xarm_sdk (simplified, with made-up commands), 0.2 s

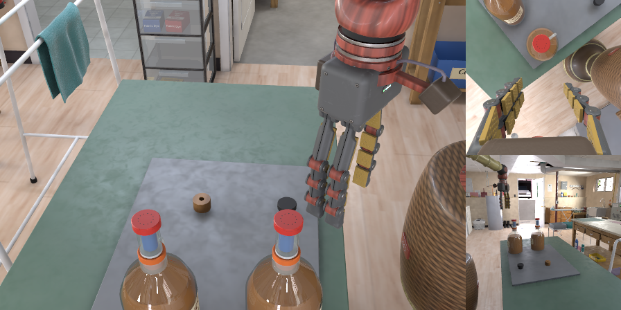R 425 329 395, 1 -1 -100, -62 -78 0, 70. Camera 524 785 799, 6 -79 -61, -100 -6 -2
arm.set_servo_cartesian([424.5, 329.2, 394.9, 180.0, -0.5, -38.3])
arm.set_gripper_position(453)

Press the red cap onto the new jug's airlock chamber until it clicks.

arm.set_servo_cartesian([424.1, 330.6, 395.5, 180.0, -0.2, -38.3])
